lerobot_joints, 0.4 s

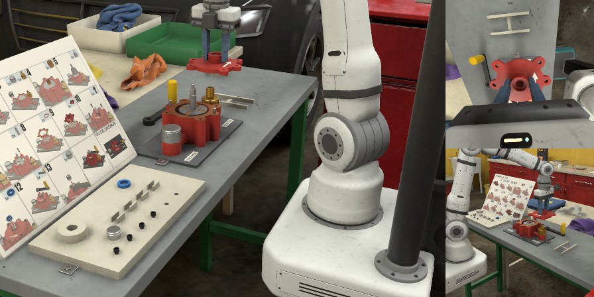R joints 30 9 106 0 65 60, 450 -227 161, 0 0 -100, -100 0 0, 38. Torso joints 441. Camera -94 989 558, 35 -83 -44, -92 -40 1
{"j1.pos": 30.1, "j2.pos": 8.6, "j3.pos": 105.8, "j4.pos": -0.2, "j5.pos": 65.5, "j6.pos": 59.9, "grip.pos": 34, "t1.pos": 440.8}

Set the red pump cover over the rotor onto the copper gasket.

{"j1.pos": 17.8, "j2.pos": 4.0, "j3.pos": 109.4, "j4.pos": 0.1, "j5.pos": 66.4, "j6.pos": 72.0, "grip.pos": 25, "t1.pos": 441.0}
